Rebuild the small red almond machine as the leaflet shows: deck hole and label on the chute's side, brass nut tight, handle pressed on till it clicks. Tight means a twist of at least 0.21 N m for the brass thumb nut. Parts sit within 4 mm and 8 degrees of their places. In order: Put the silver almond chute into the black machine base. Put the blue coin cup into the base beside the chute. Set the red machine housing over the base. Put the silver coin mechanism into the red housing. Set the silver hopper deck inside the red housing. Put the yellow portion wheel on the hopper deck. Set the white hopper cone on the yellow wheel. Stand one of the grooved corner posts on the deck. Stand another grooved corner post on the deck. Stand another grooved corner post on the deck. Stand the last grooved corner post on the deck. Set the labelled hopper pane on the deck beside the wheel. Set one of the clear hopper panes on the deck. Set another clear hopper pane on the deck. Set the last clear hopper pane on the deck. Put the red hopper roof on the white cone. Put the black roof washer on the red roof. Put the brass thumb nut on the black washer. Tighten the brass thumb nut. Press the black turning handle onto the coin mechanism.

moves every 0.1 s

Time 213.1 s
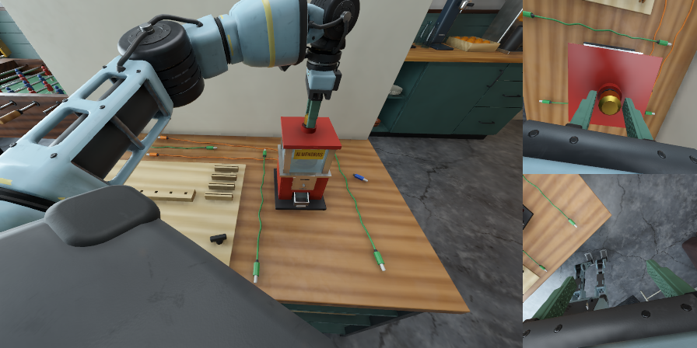C545 R599531255501600501585500447110e626512191 L533563364500600500498500600042e464523333 E532545

L500500499500440500500
L500500499500441500500
L500500500500441500500e500493498
L500500500501441500500
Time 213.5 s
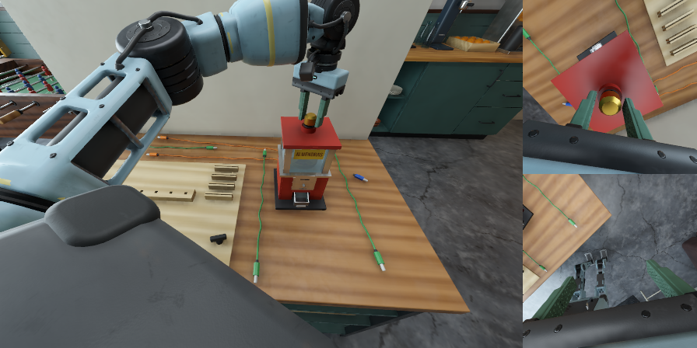C545 R599531255501600501585500447110e626512191 L533563364500600500429500571042e464521332 E532545

L501499500501440500500
L500500500500440500500
L500500500500441500500
L500500500500441500500
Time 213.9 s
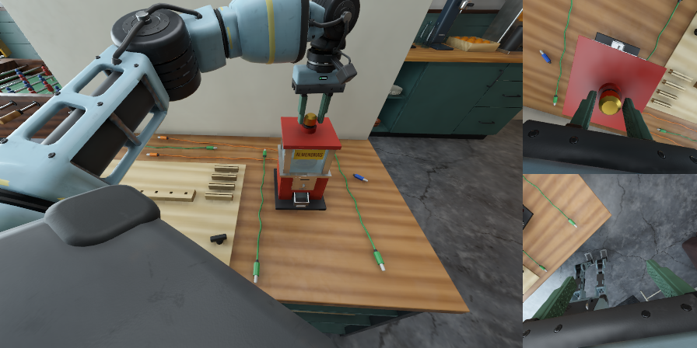C545 R600531255501600501585500447110e626512191 L533563364501600500402501479042e464520332 E532545

L500500500500441500500
L500500500500440500500
L500500500500440500500e500491497
L500500500500440500500
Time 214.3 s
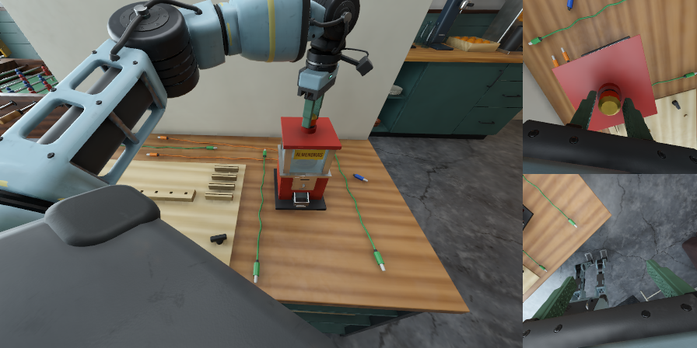C545 R600531255501600501585500447110e626512191 L533563364501600500454501411042e464517331 E532545

L500500500500445500460
L501500500500465500460
L500500500500487500464
hold
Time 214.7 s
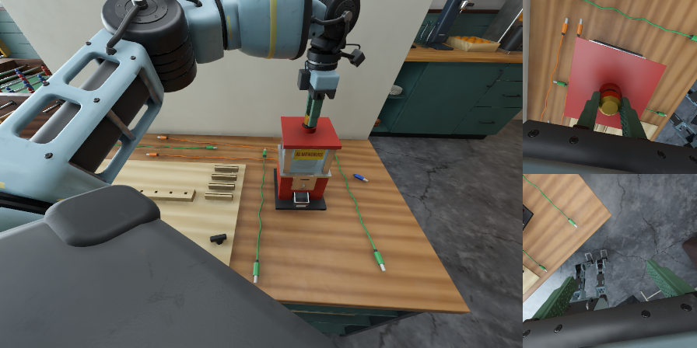C545 R599531255501600501585500447110e626512191 L533563364501600501506501400031e464515330 E532545

hold
hold
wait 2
L500500499500524500500
L500500499500549500500
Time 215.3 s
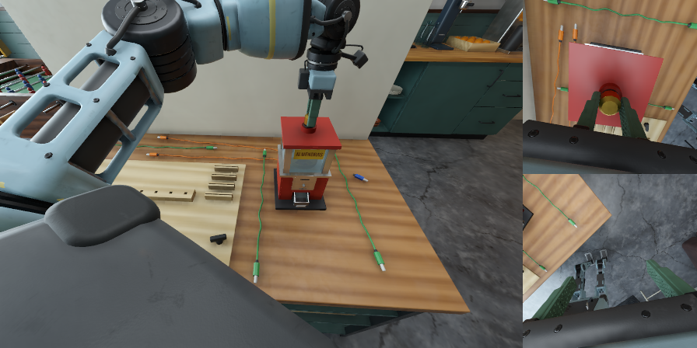C545 R599531255501600501585500447110e626512191 L533563364501600501482501402031e464516330 E532545

L500500499500559500500
L500500499500560500500
L500500500500560500500
L500500500500559500500
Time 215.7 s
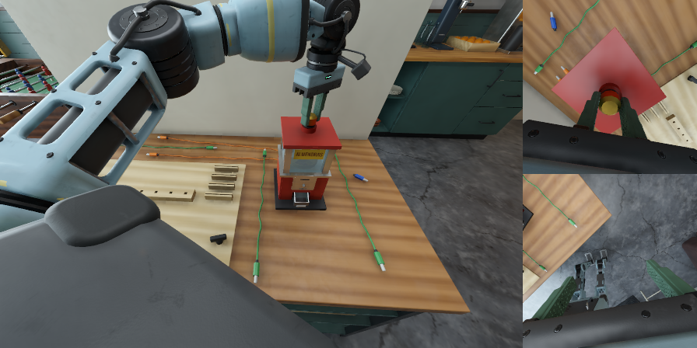C545 R599531255501600501585500447110e626512191 L533563364501600500413501451031e464519331 E532545

L500500500500559500500
L500500500500560500500
L500500500500560500500
L500500500500559500500
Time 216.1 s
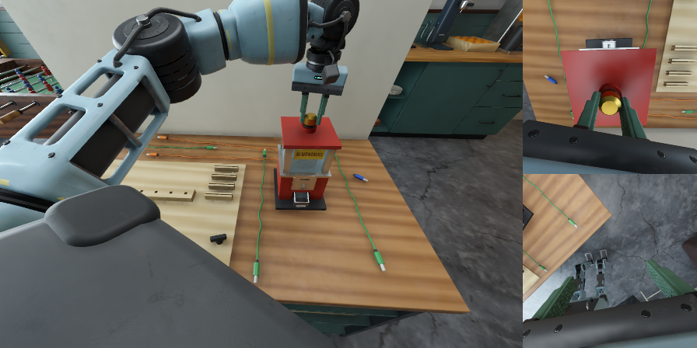C545 R599531255501600501585500447110e626512191 L533563364501600500407501536031e464521332 E532545

L501500500500559500500e501501500
L501500500500560500500
L501500500500560500500
L501500500500559500500
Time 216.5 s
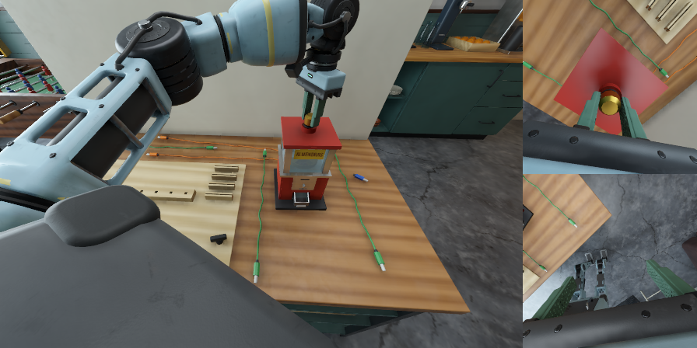C545 R599531255501600501585500447110e627512191 L533563364501600500468500595031e464522333 E532545

L501500500500559500500
L501500500500560500500
L501500500500560500500
L501500500500560500500
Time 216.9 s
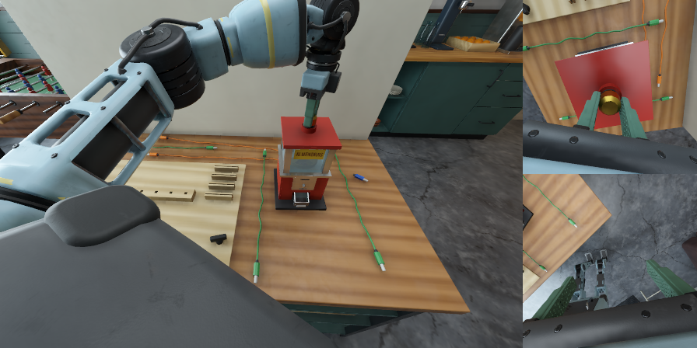C545 R599531255501600501585500447110e626512191 L533563364501600500553499585031e464524333 E532545

L501500500500559500500
L501500500500559500500
L501500500500560500500e502499500
L501500499500560500500
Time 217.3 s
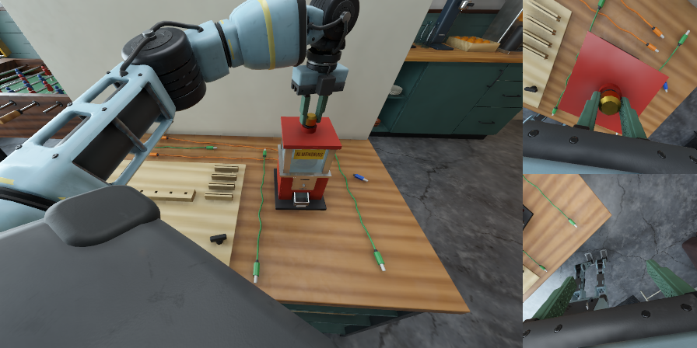C545 R599531255501600501585500447110e627512191 L533563364501600501599499513031e464525333 E532545

L501500499500560500500
L501500499500560500500
L501500499500559500500
L501500499500556500500
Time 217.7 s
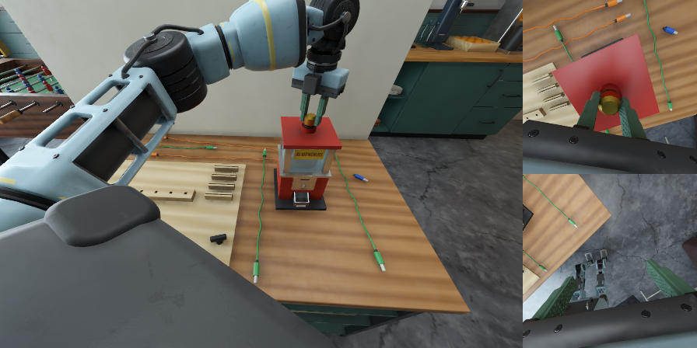C545 R599531255501600501585500447110e626512191 L533563364501600501574500433031e464526333 E532545

L501500499500536500500
hold
L501499499500502500500
hold
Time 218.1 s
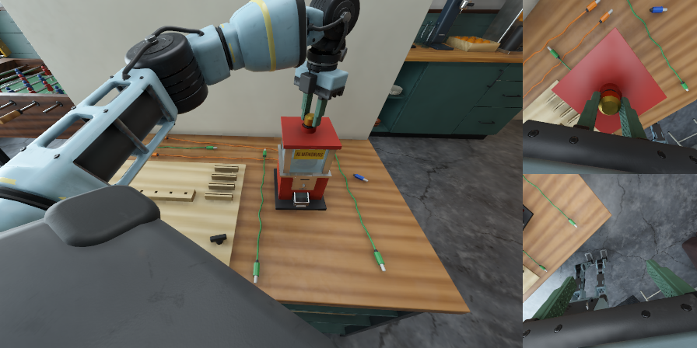C545 R599531255501600501585500447110e627512191 L533564364501600501558500418031e464527333 E532545

L501499499500500500511
hold
L500500500
hold
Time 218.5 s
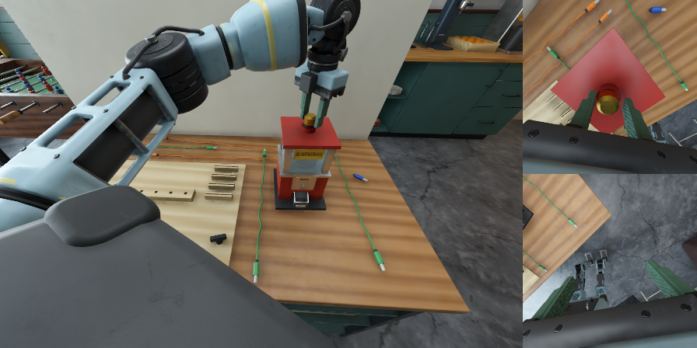C545 R599531255501600501585500447110e626512191 L533563364501600501558500418042e464526334 E532545

L499501501500496500500
L500500500500475500500
L500500500500454500500
L500500500500443500500
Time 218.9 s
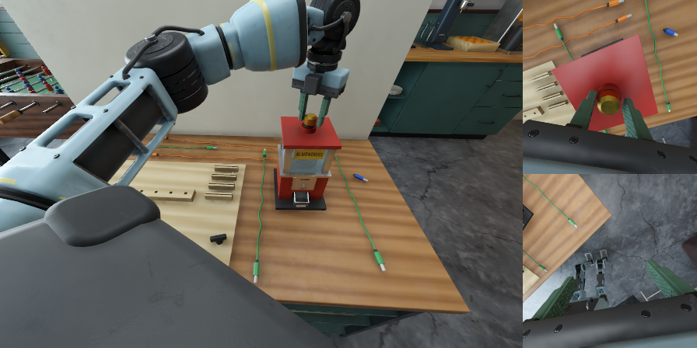C545 R599531255501600501585500447110e626512191 L533563364501600501588500452042e464526334 E532545

L499500500500441500500e499495499
L499500500500440500500
L499500500500440500500
L500502500500441500500
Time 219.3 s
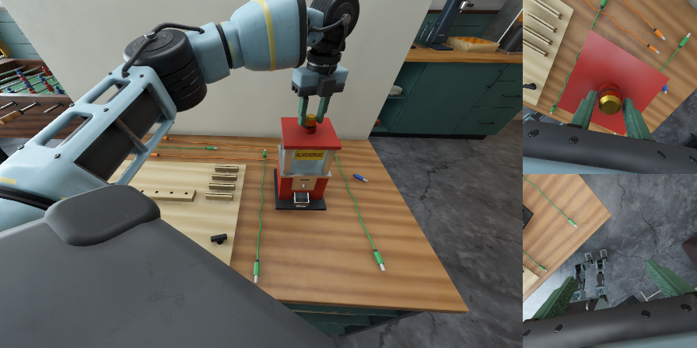C545 R600532255501600501585500447110e627512191 L533564364500600500593500538042e464525334 E532545

L500500500500441500500
L500499500500441500500
L500500500500441500500e500495499
L500500500500441500500
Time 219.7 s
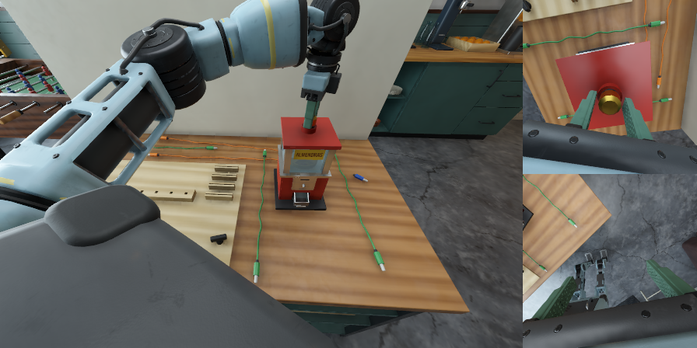C545 R600531255501600501585500447110e626512191 L533564364500600500531500595042e464524333 E532545

L500499500501441500500
L500499500501440500500
L500500500500440500500
L500500500500441500500
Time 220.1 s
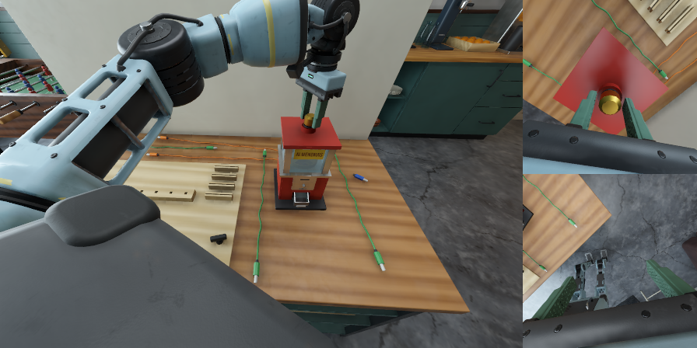C545 R600531255501600501585500447110e626512191 L533564364500600500446500584042e464523333 E532545

L500500500500441500500
L500500499500440500500e499492498
L500500500500440500500
L500500500501441500500
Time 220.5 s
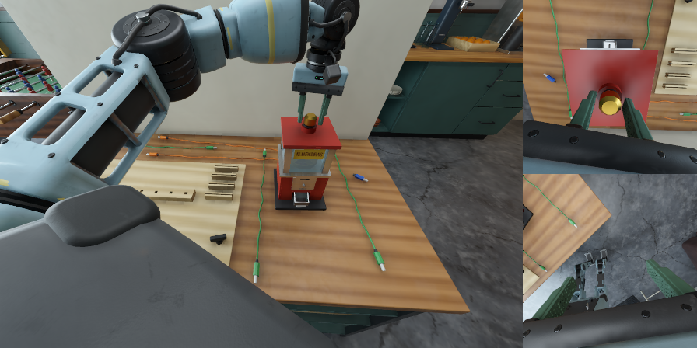C545 R599531255501600501585500447110e626512191 L533563364501600500401501512042e464520332 E532545

L500500500501441500500
L500500500500441500500
L500500500500441500500
L500500500500440500500
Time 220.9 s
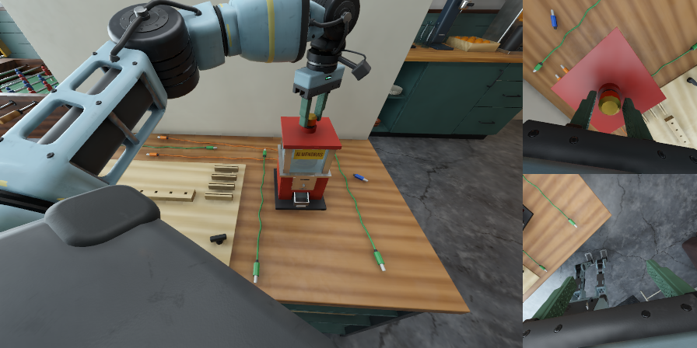C545 R599531255501600501585500447110e626512191 L533563364501600501427501432042e464519331 E532545

L500500500500440500500
L500500500500441500500
L500500500500445500460
L500500500500465500460
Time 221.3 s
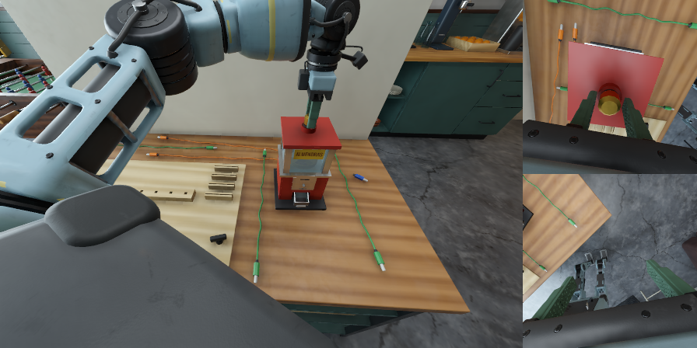C545 R599531255501600501585500447110e626512191 L533564364501600501500501400034e464517331 E532545

L500500500500487500460
hold
hold
hold
L500500499500525500500
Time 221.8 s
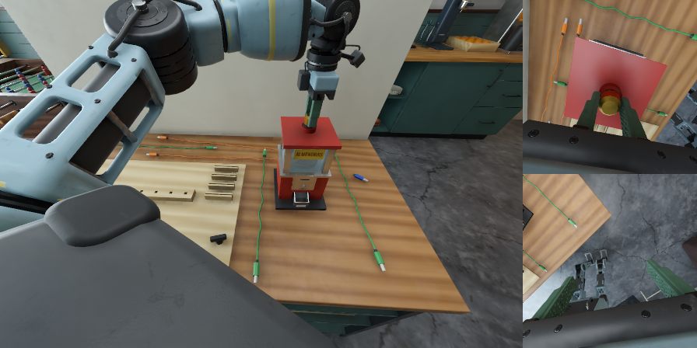C545 R599531255501600501585500447110e626512191 L533564364501600501501501400031e464517331 E532545

L500500499500549500500e499502501
L500500499499559500500
L500500499499560500500
L500500499500559500500
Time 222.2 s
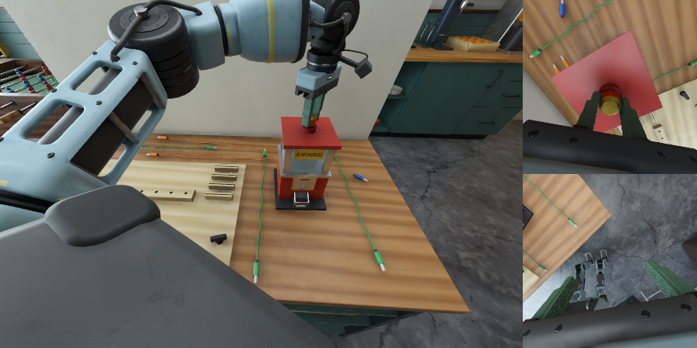C545 R600531255501600501585500447110e626512191 L533564364501600501425501434031e464518331 E532545

L500500499500559500500
L500500500499560500500
L500499500499560500500
L500499500500559500500
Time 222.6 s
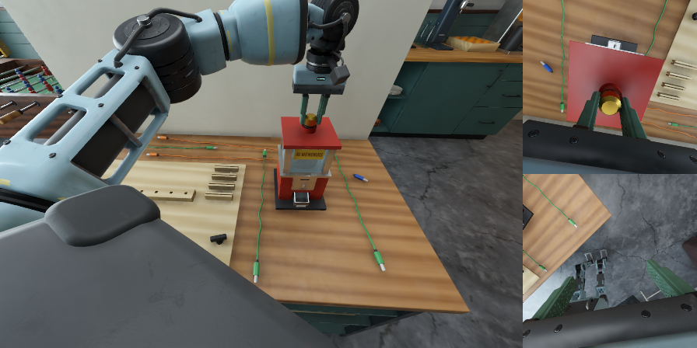C545 R600531255501600501585500447110e626512191 L533564364501600500401501516031e464521332 E532545

L500499500500559500500e501500500
L500499500500560500500
L500499500500560500500
L501499500500560500500
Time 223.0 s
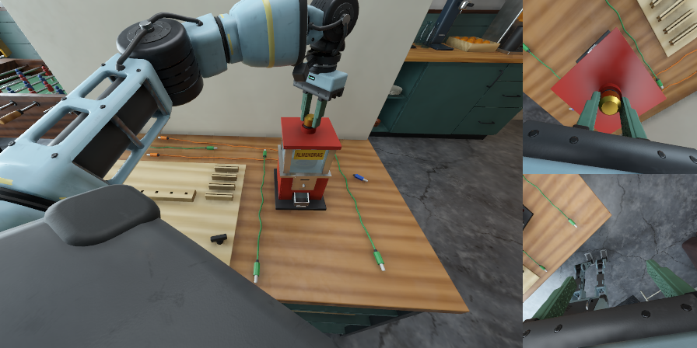C545 R600532255501600501585500447110e627512191 L533564364501600500449500586031e464522333 E532545

L501499500500559500500
L501499500500560500500
L501499500500560500500
L501499500500559500500
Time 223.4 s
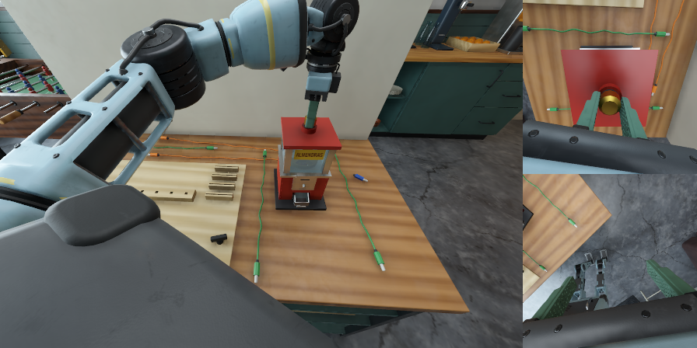C545 R600531255501600501585500447110e627512191 L533564364500600500534499594031e464524333 E532545

L501499500500560500500
L501499500500560500500
L501499500500559500500
L501499500500560500500
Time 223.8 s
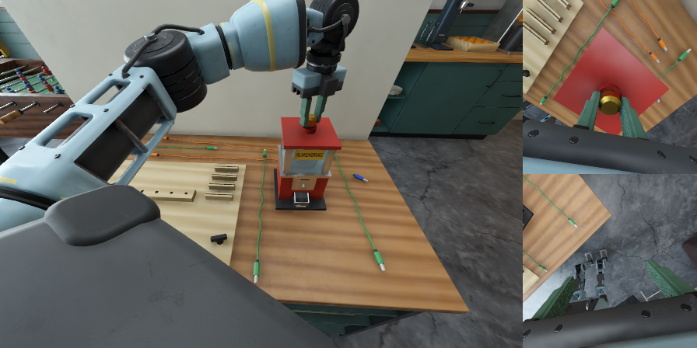C545 R600531255501600501585500447110e627512191 L533564364501600501594499534031e464526334 E532545

L501499500500560500500
L501499500500560500500e501499500
L501499499500559500500
L501499499500559500500
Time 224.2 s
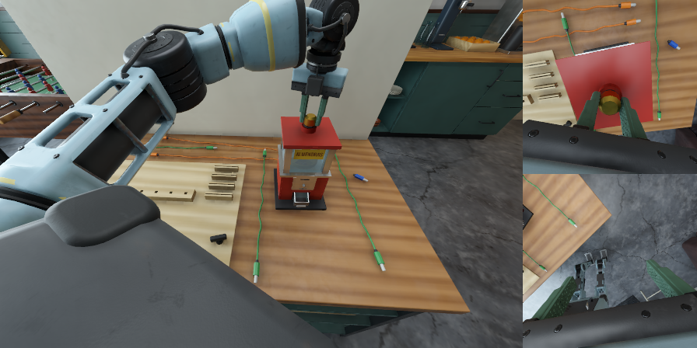C545 R600531255501600501585500447110e626512191 L533564364501600501586500449031e464526333 E532545

L501499499500556500500
L501499499500536500500
hold
hold
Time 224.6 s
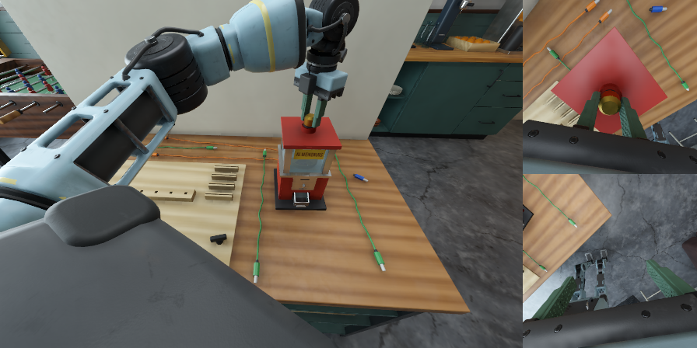C545 R600531255501600501585500447110e627512191 L533564364501600501557500418031e464527334 E532545

hold
L501499500500500500511
hold
hold
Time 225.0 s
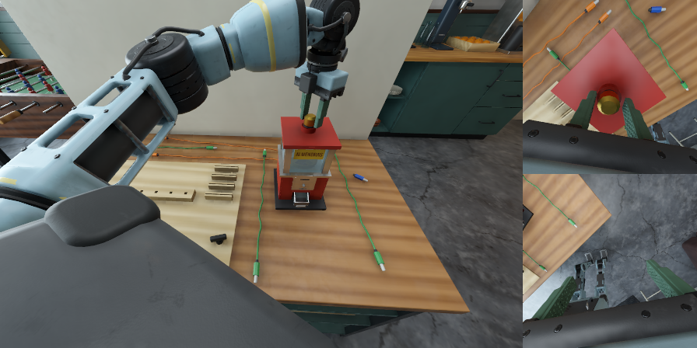C545 R600531255501600501585500447110e626512191 L534564364501600501557500418042e464527334 E532545

hold
L499501500500487500500
L499501500500464500500
L499500500500447500500
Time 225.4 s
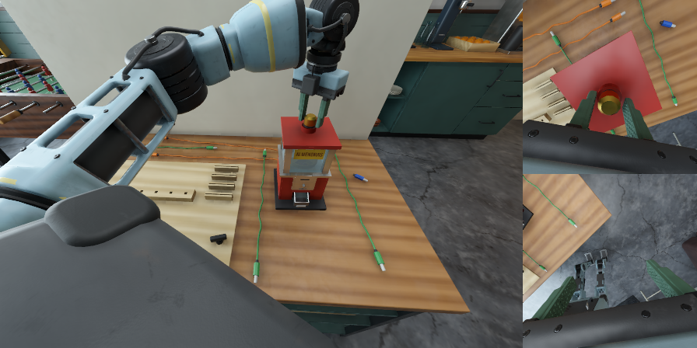C545 R600531255501600501585500447110e626512191 L533564364501600501581500442042e464527334 E532545

L500500500500441500500
L500500500500440500500e501495499
L500500500500440500500
L500499500500441500500
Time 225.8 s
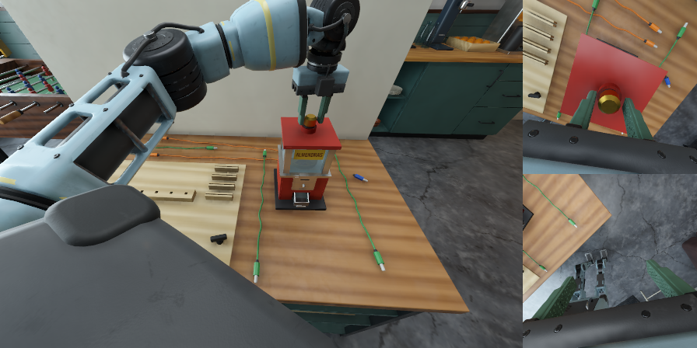C545 R600531255501600501585500447110e627512191 L533564364500600501597499526042e464525333 E532545

L499501500500441500500
L500500500500440500500
L500500500500440500500
L500500500500441500500e498494498
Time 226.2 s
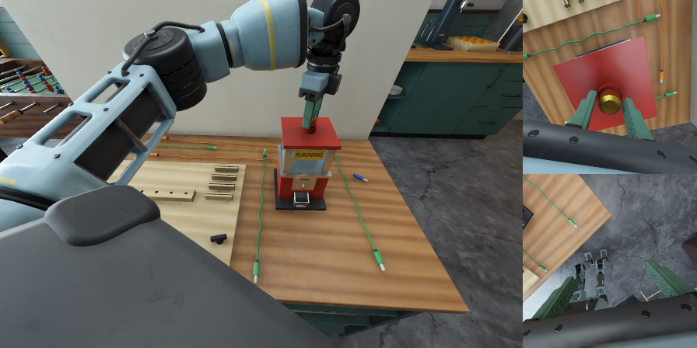C545 R600531255501600501585500447110e627512191 L533564364500600500541500591042e465525333 E532545

L499500500500441500500
L500499500500440500500
L500500500501440500500
L500500500501441500500
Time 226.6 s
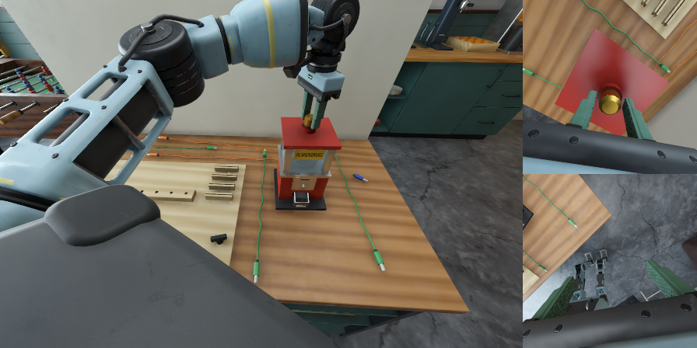C545 R600531255501600501585500447110e627512191 L533564364500600501456500590042e464523333 E532545

L500500499500441500500
L500500499500441500500
L500500500500440500500
L500500500500440500500
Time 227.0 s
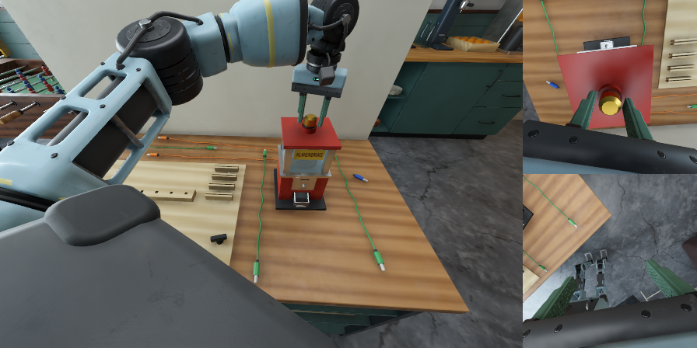C545 R600531255501600501585500447110e627512191 L533564364501600500403501523042e464522333 E532545

L500500500500441500500e499493498
L500500500500441500500
L500500500500440500500
L500499500500441501500
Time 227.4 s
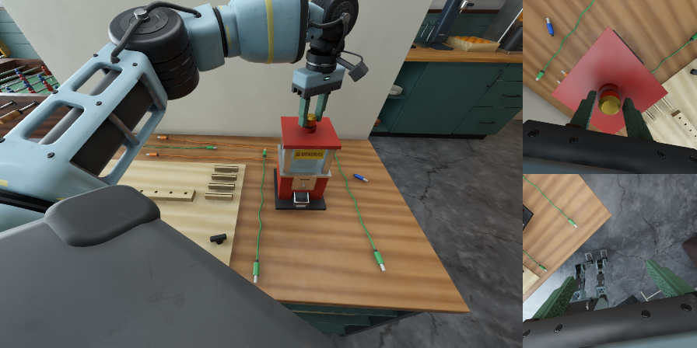C545 R599531255501600501585500447110e626512191 L533564364501600500414501449042e463519332 E532545

L501500500500441501500
L501500500501441500500
L500500500501440500500
L499500500500453500460
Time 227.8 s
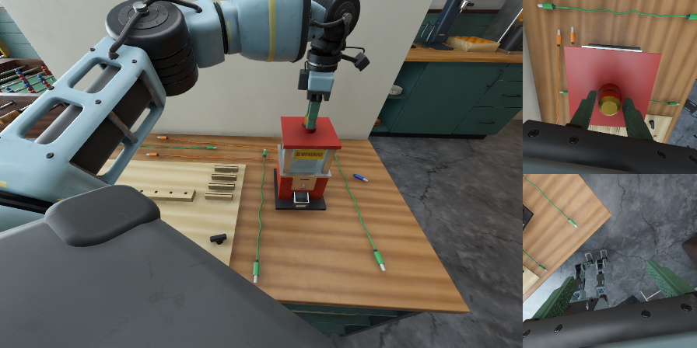C545 R599531255501600501585500447110e626512191 L533564364500600501493501400042e464517331 E532545

L500500500500477500460
L500500501500494500460
L500500500500500500468
hold
hold
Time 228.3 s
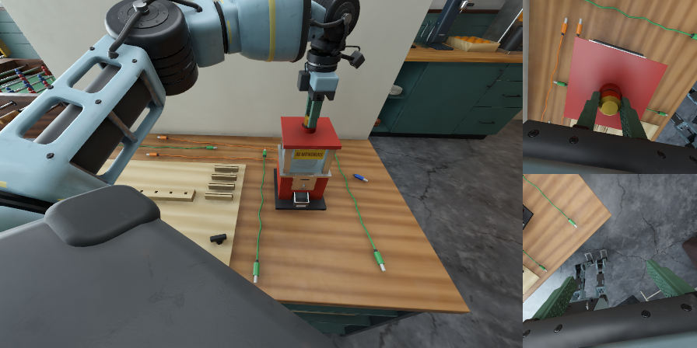C545 R599531255501600501585500447110e626512191 L533564364501600501505501400031e464517331 E532545

hold
hold
L500500499499524500500
L500499499499549500500e499501500
L500499499499559500500
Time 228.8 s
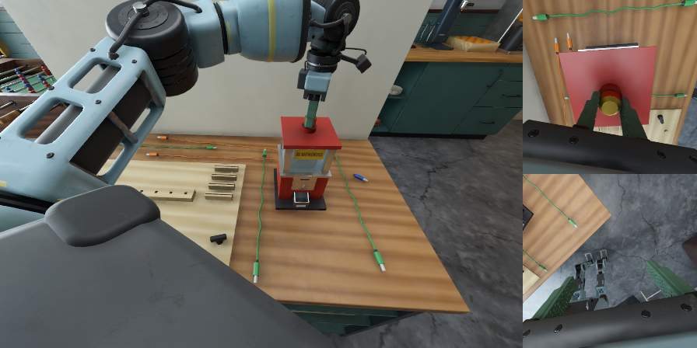C545 R599531255501600501585500447110e626512191 L533564364501600501460501408031e464517331 E532545

L500499499499559500500
L500499499499560500500
L500499499499560500500
L500499500499559500500
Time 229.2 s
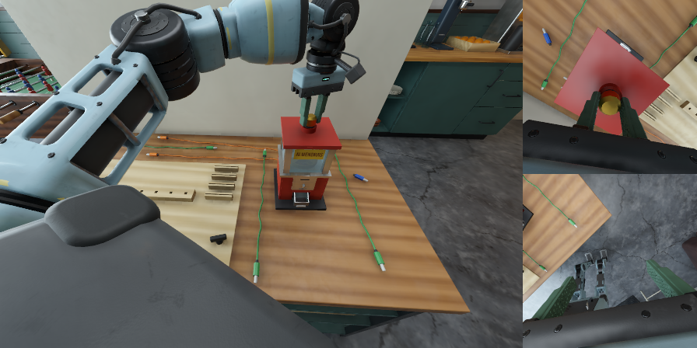C545 R600531255501600501585500447110e626512191 L533564364501600501404501472031e464520332 E532545

L500499500500559500500
L500499500500560500500
L500499500500560500500
L500499500500559500500
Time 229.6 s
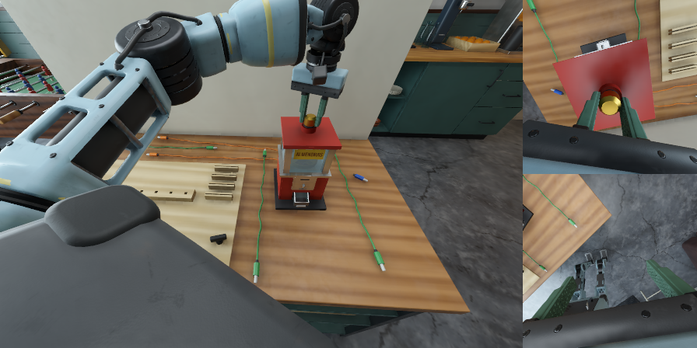C545 R600531255501600501585500447110e626512191 L533564364501600500417500556031e464522333 E532545

L500499500500560500500e501500500
L500499500500560500500
L501499500500559500500
L501499500500559500500
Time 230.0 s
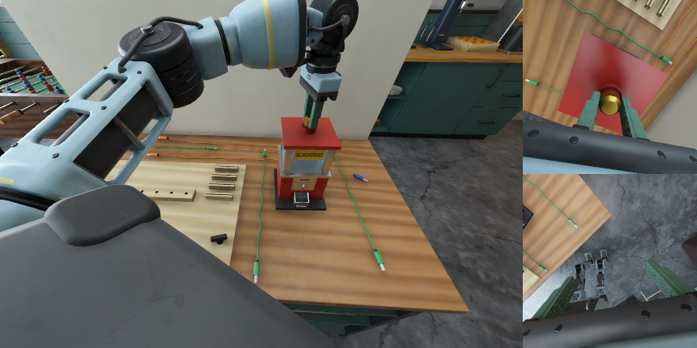C545 R600532255501600501585500447110e627512191 L533565364501600500490500600031e464523333 E532545

L501499500500560500500
L501499500500560500500
L501499500500560500500
L501499500500560500500
